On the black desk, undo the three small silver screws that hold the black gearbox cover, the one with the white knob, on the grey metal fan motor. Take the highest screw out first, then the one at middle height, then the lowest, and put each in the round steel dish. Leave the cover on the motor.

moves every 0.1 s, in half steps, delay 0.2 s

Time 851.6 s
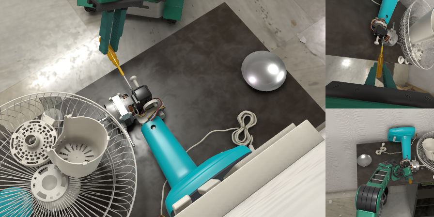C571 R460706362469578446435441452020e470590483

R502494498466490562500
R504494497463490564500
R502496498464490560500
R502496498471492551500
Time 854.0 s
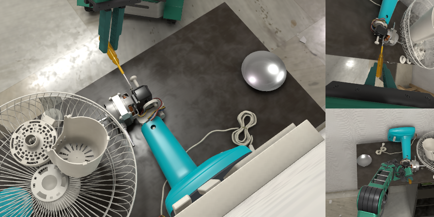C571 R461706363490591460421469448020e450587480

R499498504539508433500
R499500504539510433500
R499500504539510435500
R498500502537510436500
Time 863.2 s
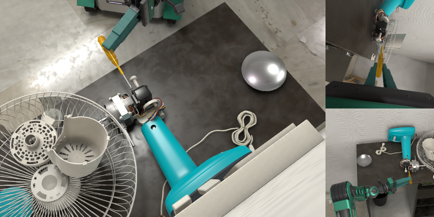C571 R459706362442516420496402483020e504616479

R502498502539508435500
R506500503541508435500
R505500505539508435500
R503498504539508433500
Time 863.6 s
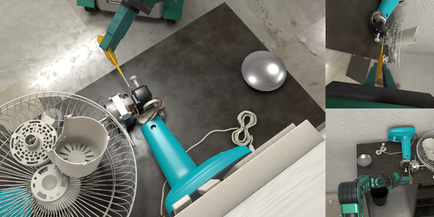C571 R459706363450553431460415464020e485597482

R503498504539508435500
R502498502539508435500
R504500503537508434500
R499500504537508434500
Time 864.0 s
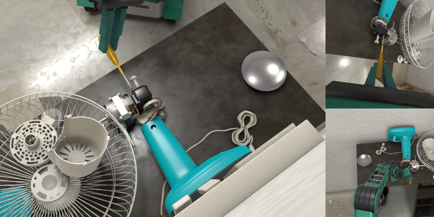C571 R460706363479586454426455450020e460587483

R499500504539508435500
R501500504539508437500
R499502504539510435500
R497500504537510432500
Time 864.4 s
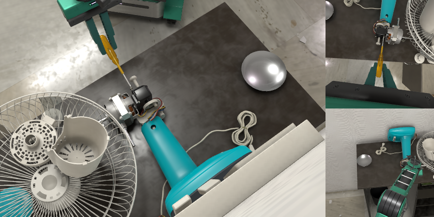C571 R461706363520596479414506449020e435592474

R497498504537510434500
R497498504536510438500
R500500502534510440500
R500500502534510440500
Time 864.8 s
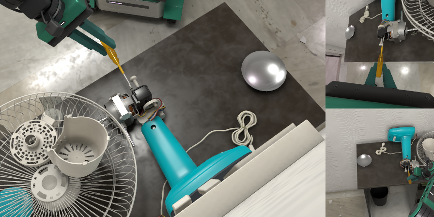C571 R461706364560580501425556464020e402615461

R499500504536510438500
R499500504537510436500
R501500504537510434500
R503502504539510435500
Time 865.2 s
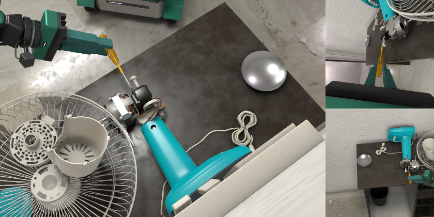C571 R461705364590542513460591489020e378660455

R501502504534508442500
R501500504526506457500
R501500504518504474500
R503500504508502489500
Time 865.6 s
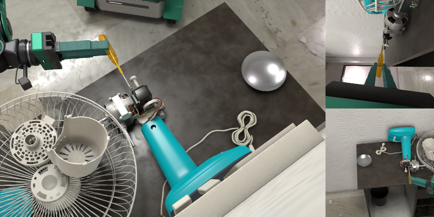C571 R461704364599502512496599512020e375687456

R504498503
hold
hold
R501498504500498498500
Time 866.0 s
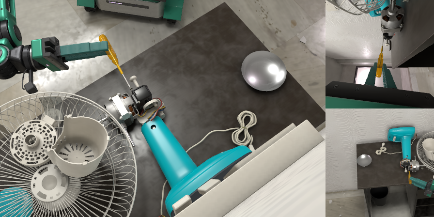C571 R461705364599490510508598520020e375697458

R501498504500496498500
hold
R502498502
hold
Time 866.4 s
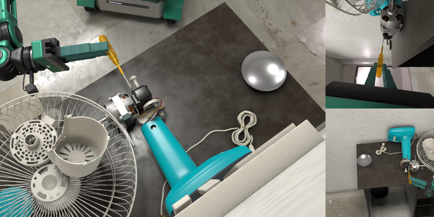C571 R461705364599489511509598520020e376698457

R504496501
R504496499
R506496497
hold
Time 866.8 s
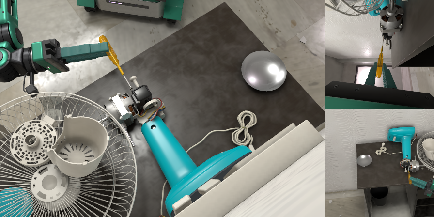C571 R462705363599489512509598520020e378698456

hold
hold
R506498501490500513500
R506498501482498528500
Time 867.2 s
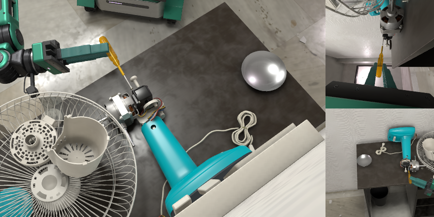C571 R462705363599489512509598520020e378698456

R506498499474494547500
R504498499466492558500
R504498499463492564500
R504498499462492562500
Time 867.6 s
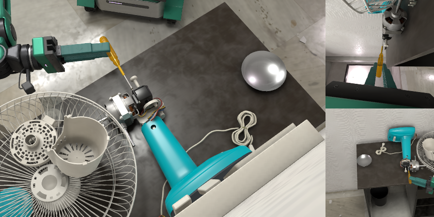C571 R462706363599508515491599509020e378685454

R504500499462492560500
R504498499464492560500
R504498499464492560500
R503498496464490558500
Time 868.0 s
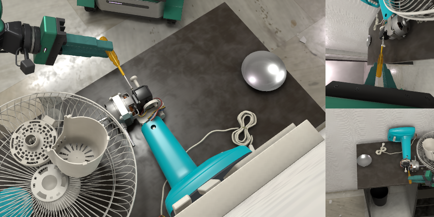C571 R462706363584553513449584482020e385647454

R503498496464490560500
R503498496461490563500
R503496496461490563500e660408537
R503496496462490562500e642434539
